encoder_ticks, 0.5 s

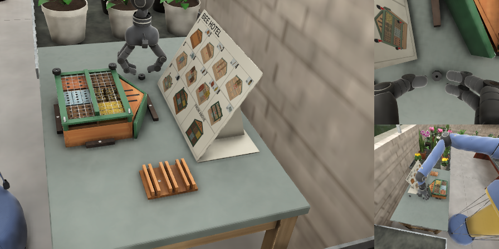R joints 85 36 -117 93 -60 -6 -15, 757 -232 32, 0 0 -100, -95 32 0, 37, tips 0 -30 158, 15 29 159, -15 29 160. Torso joints 907. Base. Camera 281 -1409 754, 40 69 -60, 89 -45 7
3018,2453,717,3107,1360,1983,1882,37,0,-30,158,15,29,159,-15,29,160,907,0,0,2048

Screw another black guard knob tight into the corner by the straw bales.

2995,2448,714,3087,1382,1969,1867,23,0,-24,158,15,22,159,-15,19,160,907,0,0,2048
